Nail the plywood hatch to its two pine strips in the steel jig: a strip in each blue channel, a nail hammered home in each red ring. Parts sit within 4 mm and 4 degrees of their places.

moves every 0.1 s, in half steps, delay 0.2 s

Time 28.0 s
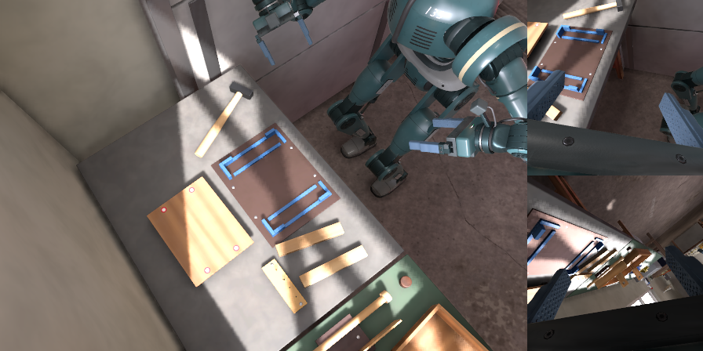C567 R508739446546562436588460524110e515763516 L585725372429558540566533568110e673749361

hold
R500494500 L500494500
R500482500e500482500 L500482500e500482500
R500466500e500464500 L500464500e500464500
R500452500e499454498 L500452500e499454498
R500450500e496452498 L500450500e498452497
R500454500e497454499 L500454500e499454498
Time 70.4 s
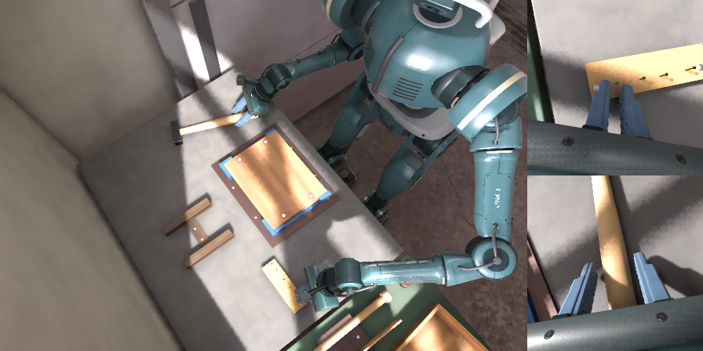C567 R461793427434572479476506597044e558770480 L508790284449585488477500597013e609724297

hold
hold
hold
hold
R500500500500500500493
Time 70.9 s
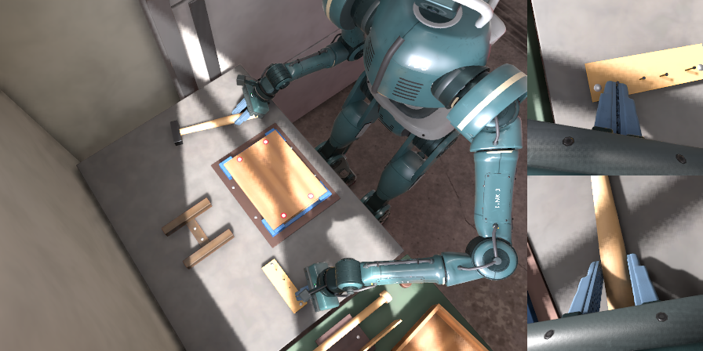C567 R461793427434572479476506597029e558770480 L508790284448585488477500597001e609724297

R499496498 L500502500
R496474498500500504500 L500494500
R492448498498502513500 L500486500
R486432496496504521500 L502476499
R482426497494504526500 L504472500
R478432494494502529500 L509468504
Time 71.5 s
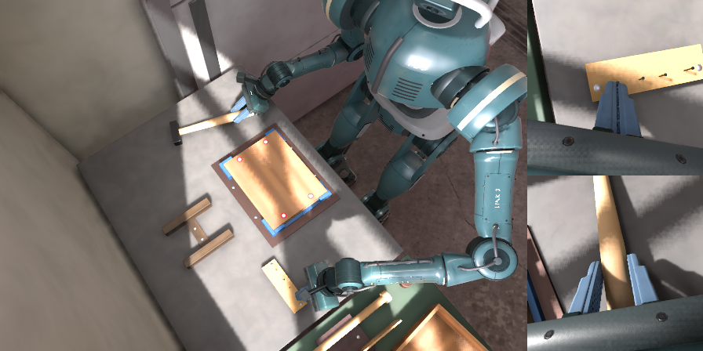C567 R460785426429568479476505597029e558770479 L508788284449585488477500597001e610723296

R478442494494502529500 L515464505
R484456496493502525500 L515466503
R489470497497502518500 L513474502
R495484499 L507486500
R497494499499500503500 L503496501
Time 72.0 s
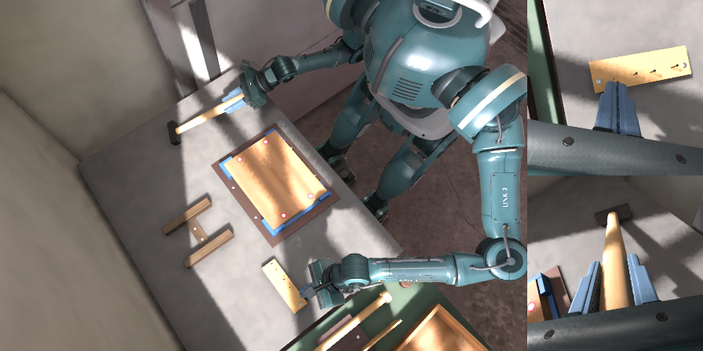C567 R455770425415548478477505597029e560770477 L512779284449585488477500597001e614719295

hold
R500500500498500501490
L500500500
hold
hold
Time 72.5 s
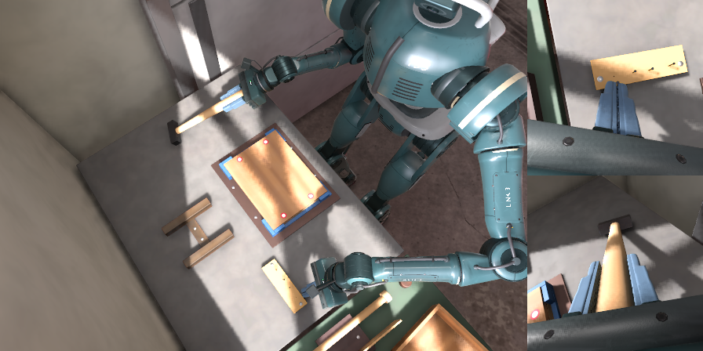C567 R454769425414546478478505597029e560770477 L512778284449585488477500597001e615719295

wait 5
L499500498
hold
hold
hold
R497498506489502497500 L494500517500504500500
R495494512478504494500 L486498536500506500500
R493492516473508493500 L479498551500508500500
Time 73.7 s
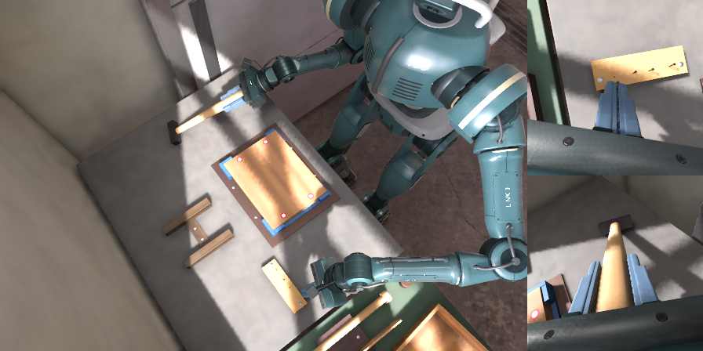C567 R454769425414546478478506597029e560770477 L512778284449585488477500597001e614719295

R490490519469510490500 L474498559500508500500
R489490520466510490500 L473500564500510500500
R490490522466510490500 L472498567500510500500
R490490522466510490500 L472498567500510500500
R488490523468510489500 L472498567500510500500
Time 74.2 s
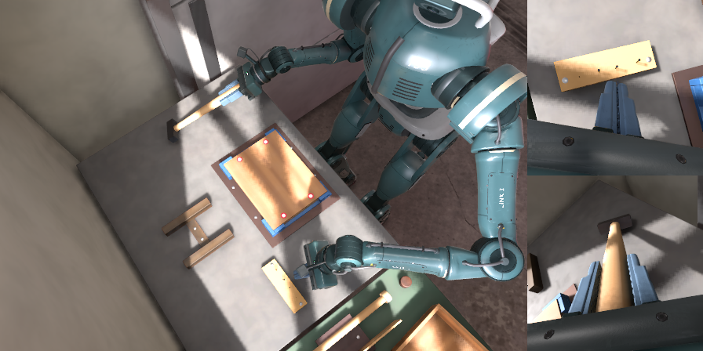C567 R452767430416545470486534593029e560770479 L506778300448585492486500599001e608722296

R488490523468510489500 L471498570500510500500
R488492523467510487500 L473498569500510500500
R488492523469510486500 L472498567500510500500
R486494524469510486500e487500514 L472498567500512500500
R486496527469510486500e487498514 L472498567502512499500
